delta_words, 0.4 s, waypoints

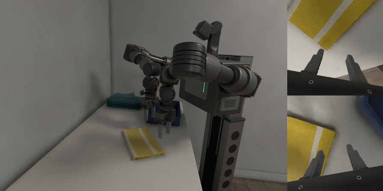R 48 405 956, 0 100 0, 67 0 74, 52. L 113 405 756, 0 100 0, 67 0 75, 52. Base. Camera 503, 1 27 96, 100 -3 0

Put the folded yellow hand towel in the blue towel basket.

R left 33 down 3 near 12 ccw 27 L left 34 down 3 near 11 ccw 27 B500500500
